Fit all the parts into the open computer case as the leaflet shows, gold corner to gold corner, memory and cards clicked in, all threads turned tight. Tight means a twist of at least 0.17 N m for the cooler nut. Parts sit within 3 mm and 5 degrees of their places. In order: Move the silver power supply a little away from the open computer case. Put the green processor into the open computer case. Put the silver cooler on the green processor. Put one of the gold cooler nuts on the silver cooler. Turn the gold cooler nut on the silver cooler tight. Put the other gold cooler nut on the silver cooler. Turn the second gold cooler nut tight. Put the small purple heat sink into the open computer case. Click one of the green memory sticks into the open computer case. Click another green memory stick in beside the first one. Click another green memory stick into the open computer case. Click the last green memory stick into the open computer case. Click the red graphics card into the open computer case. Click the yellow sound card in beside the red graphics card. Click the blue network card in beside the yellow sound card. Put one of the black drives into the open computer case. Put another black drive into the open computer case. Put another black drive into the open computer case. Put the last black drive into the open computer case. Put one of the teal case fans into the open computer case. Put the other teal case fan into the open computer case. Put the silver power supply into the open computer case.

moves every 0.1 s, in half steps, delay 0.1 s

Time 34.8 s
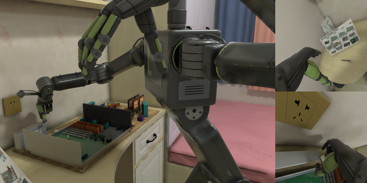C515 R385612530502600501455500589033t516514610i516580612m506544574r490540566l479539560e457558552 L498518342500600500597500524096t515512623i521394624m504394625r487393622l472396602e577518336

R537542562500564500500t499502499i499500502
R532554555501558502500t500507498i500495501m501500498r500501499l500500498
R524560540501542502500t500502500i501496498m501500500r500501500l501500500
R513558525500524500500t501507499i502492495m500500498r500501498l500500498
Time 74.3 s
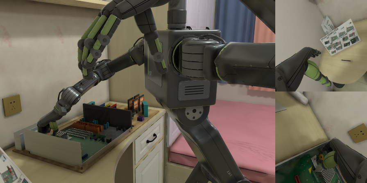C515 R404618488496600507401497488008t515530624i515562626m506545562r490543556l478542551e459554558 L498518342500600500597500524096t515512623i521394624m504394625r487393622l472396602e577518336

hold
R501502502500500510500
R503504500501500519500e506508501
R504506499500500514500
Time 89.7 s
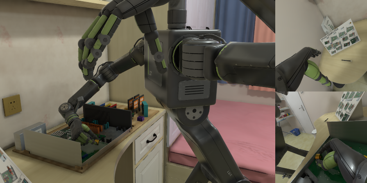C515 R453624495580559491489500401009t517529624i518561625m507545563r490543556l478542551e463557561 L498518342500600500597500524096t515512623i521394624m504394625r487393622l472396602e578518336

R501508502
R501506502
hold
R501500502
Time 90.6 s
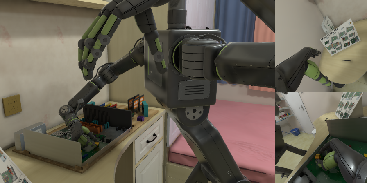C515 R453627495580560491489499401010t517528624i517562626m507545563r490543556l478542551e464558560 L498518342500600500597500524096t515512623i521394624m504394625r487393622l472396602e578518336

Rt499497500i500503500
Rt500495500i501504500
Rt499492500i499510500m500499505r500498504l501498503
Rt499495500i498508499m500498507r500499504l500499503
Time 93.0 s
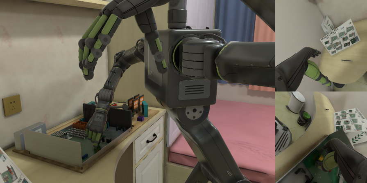C515 R456627495474596503489500401021t515522624i515572625m507543574r490541566l479540559e484545583 L498518342500600500597500524096t515512623i521394624m504394625r487393622l472396602e578518336

R506504501504500544500e549540507
R504504499505500545500
R507508500506500550500
R507504500505500545500
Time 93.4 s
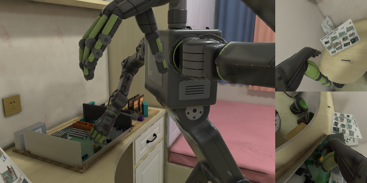C515 R456627495447584506488500401021t515522624i515572625m507543574r490541566l479540559e492552583 L498518342500600500597500524096t515512623i521394624m504394625r487393622l472396602e578518336

R503500500503500525500
R500500500
hold
R498500501
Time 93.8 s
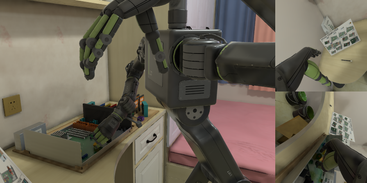C515 R457627495434575508488500401021t515522624i515572625m507543574r490541566l479540559e498557583 L498518342500600500597500524096t515512623i521394624m504394625r487393622l472396602e578518336

hold
hold
R498500501
R497500500
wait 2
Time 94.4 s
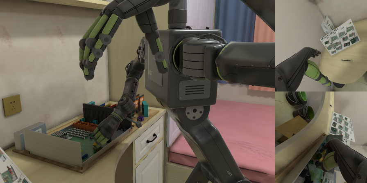C515 R456627494434575508488500401021t515522624i515572625m507543574r490541566l479540559e498557583 L498518342500600500597500524096t515512623i521394624m504394625r487393622l472396602e578518336

R503498505500498500500t500503500i500498500
R506498505t500504500i500496500
R503498505t500504500
Rt500504500i500496500
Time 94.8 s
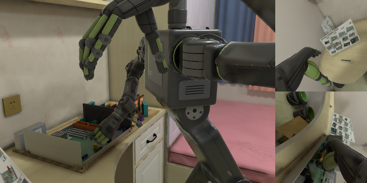C515 R457627495434575507489500401017t515524624i515570625m507543574r490541566l479540559e498556583 L498518342500600500597500524096t515512623i521394624m504394625r487393622l472396602e578518336

Rt500503500i500496500
Rt500503500i500496500
R500498500t500503500i500496500
R500494500500500497500t500504500i500496500
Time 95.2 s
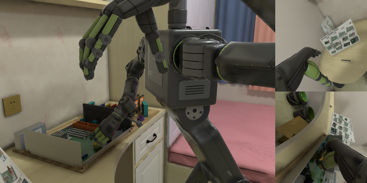C515 R457627495434575507489500401012t515528624i515566625m507543574r490541566l479540559e498556583 L498518342500600500597500524096t515512623i521394624m504394625r487393622l472396602e578518336

R498490501499500491500t500499500i500496500
R496486501498500484500t500506498i501494498m500500499r500500499
R494488502496500471500t501514496i502486496m500500497r500500497l500500498
R492490503495500459500t502522493i503482493
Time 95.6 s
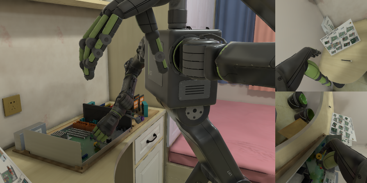C515 R457625495445583506489500401009t515529624i515563625m507543573r490541565l479540559e494552584 L498518342500600500597500524096t515512623i521394624m504394625r487393622l472396602e578518336

R491490501495500455500m500500497r500500497l501500497
R491490501496500456500t501521493i503481493m500500497r500500497
R492494503495500459500m500500497l501501498
R494496502494500457500m500500497r500500497l500500498
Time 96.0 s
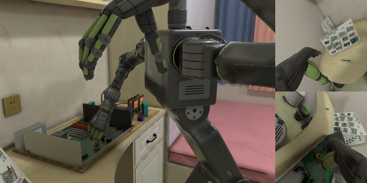C515 R456624496474596503490501401008t515530624i515563625m507544569r490540562l479540556e487545584 L498518342500600500597500524096t515512623i521394624m504394625r487393622l472396602e578518336

R494498502494500457500t502521493m500500497l500500498
R493496500494502457500
R493498500495502455500m500500497r500501497l500501498
R493498500495500455500
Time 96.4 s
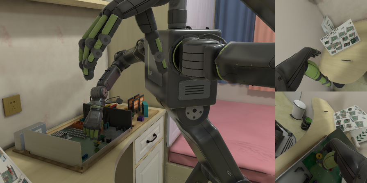C515 R455624496506600500489500401008t515530624i515563625m507544566r490540559l479540554e480543581 L498518342500600500597500524096t515512623i521394624m504394625r487393622l472396602e578518336

R493498500493500453500e480528480
R493500500493500446500m500501498r500501498l500501498
R491504501493500431500
R486502500492500427500
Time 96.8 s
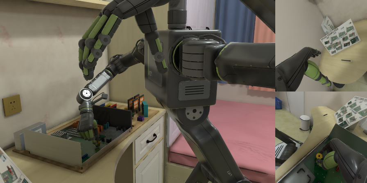C515 R455624496547588495489500401008t515530624i515563625m507545563r490542557l478542551e474551575 L498518342500600500597500524096t515512623i521394624m504394625r487393622l472396602e577518336

R487502499492500434500t503521493r499501499
R493502500493500453500
R498500501496500478500
hold
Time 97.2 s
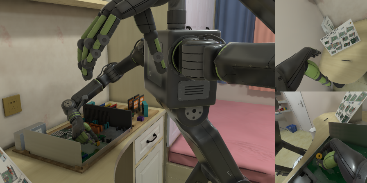C515 R454624496574566491489499401008t515530624i515563625m507545563r490542556l478542551e469559565 L498518342500600500597500524096t515512623i521394624m504394625r487393622l472396602e577518336

hold
hold
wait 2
R503500500
hold
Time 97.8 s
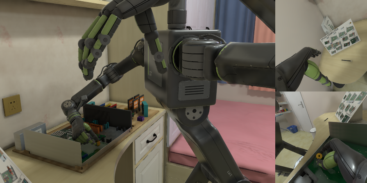C515 R454624496574566491489499401008t515530624i515563625m507545563r490542556l478542551e469559565 L498518342500600500597500524096t515512623i521394624m504394625r487393622l472396602e577518336

hold
hold
R504496502504502522500
R510496503507502544500
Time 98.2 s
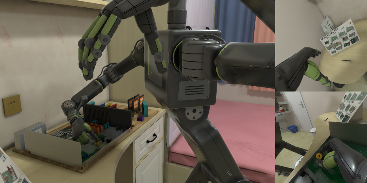C515 R454624496573568492489500401008t515530624i515563625m507545563r490542556l478542551e469559565 L498518342500600500597500524096t515512623i521394624m504394625r487393622l472396602e577518336

R511498502506500550500
R510500500504500544500
R506500501503500528500
hold
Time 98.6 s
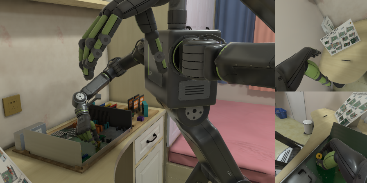C515 R455625496545589495489500401008t515530624i515563625m507545563r490542556l478542551e475551575 L498518342500600500597500524096t515512623i521394624m504394625r487393622l472396602e577518336

hold
hold
R498500501499500496500
R497502500498500494500
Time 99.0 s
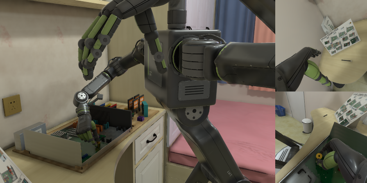C515 R455625496545589495489500401008t515530624i515563625m507545563r490542556l478542551e475551575 L498518342500600500597500524096t515512623i521394624m504394625r487393622l472396602e577518336

R497504500499500496500
R500506500
R501506502
hold
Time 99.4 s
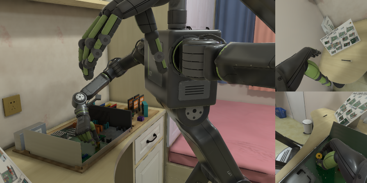C515 R455626496547588495488500401008t516530624i515563625m507545563r490542556l478542551e475552574 L498518342500600500597500524096t515512623i521394624m504394625r487393622l472396602e577518336

hold
Rt500516495i502486495
Rt500505499i501495499
Rt500499500i500501500
Rt500497500i500503500
Rt500495500i500505500
Rt499492500i500508500m500499505r500500503l500498504
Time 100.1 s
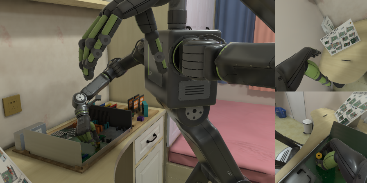C515 R455627496547588495489500401013t517527624i515566625m507545563r490542556l478542551e475553574 L498518342500600500597500524096t515512623i521394624m504394625r487393622l472396602e577518336

Rm500498507r500499504l500499503
Rt499496500i500504500m499498508r500498507l501498506
Rt499499500m499500506r500500504l501500503
Rr500500504l500500503
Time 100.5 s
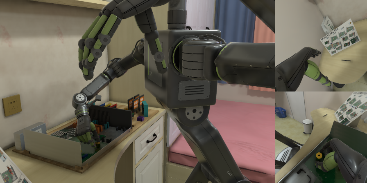C515 R455627496547588495489500401022t516521624i515572625m506542571r490541561l478540556e475553574 L498518342500600500597500524096t515512623i521394624m504394625r487393622l472396602e577518336

R500496500l500500502
Rm500500502r500500502
R501496502500504500500r500500502
R504498502506524505500l501500501
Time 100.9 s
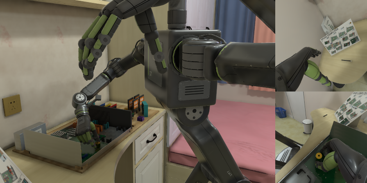C515 R455626496547588494487500401022t515521624i515573625m506543574r490541565l478540558e475552574 L498518342500600500597500524096t515512623i521394624m504394625r487393622l472396602e577518336

R505500504514546510500r500499501e523460533
R506498505517556513500
R507496503515554514500l500499501
R507498500513548511500
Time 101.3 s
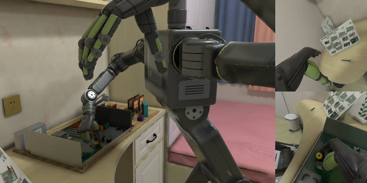C515 R455626496536593489451509413022t515521624i515573625m506543574r490540566l479539559e480544581 L498518343500600500597500524096t515512623i521394624m504394625r487393622l472396602e578518336

R504498499511544509500
R504498499511542509500e524508510
R504498499511542509500
R504500502513550511500e533536501
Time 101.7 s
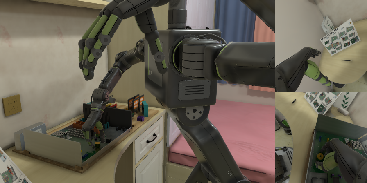C515 R456626496527595487429511431022t515521624i515573625m506543574r490540566l478539560e484544583 L498518342500600500597500524096t515512623i521394624m504394625r487393622l472396602e578518336

R503498500517560513500
R503498500519568516500
R500498497521574519500
R502500496523580518500
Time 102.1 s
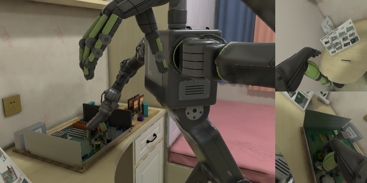C515 R457626495509599492403507478022t515521624i515573625m506543574r490540566l478539560e491560579 L498518343500600500597500524096t515512623i521394624m504394625r487393622l472396602e578518336

R503498498520570515500
R502498499511538509500
R501500502505512504500
R500502503
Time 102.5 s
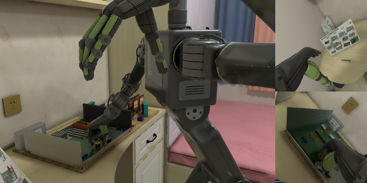C515 R457626495500600499401500511022t515521624i515573625m506543574r490540566l478539560e493574569 L498518342500600500597500524096t515512623i521394624m504394625r487393622l472396602e577518336

hold
Rt500505500i500496500
hold
hold
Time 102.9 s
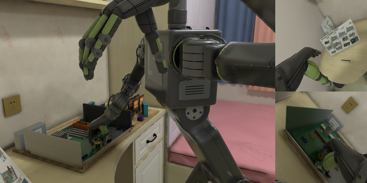C515 R457626495500600499401500512017t515524624i515570625m506543574r490540566l478539560e493574569 L498518342500600500597500524096t515512623i521394624m504394625r487393622l472396602e577518336

Rt500504500i500496500
hold
Rt500503500i500496500
Rt500503500i500496500
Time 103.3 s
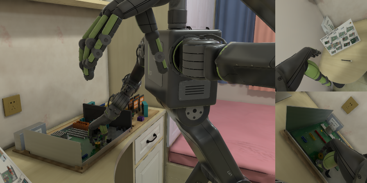C515 R457626495500600499401500512012t515528624i516567625m506543574r490540566l478539560e493574569 L498518342500600500597500524096t515512623i521394624m504394625r487393622l472396602e578518336

Rt500504500i500496500
Ri500498500
Rt500502499i500497499
Rt501510497i501489497m500501498r500500498l501501498
Rt501517494i502481494m500500497r500500497
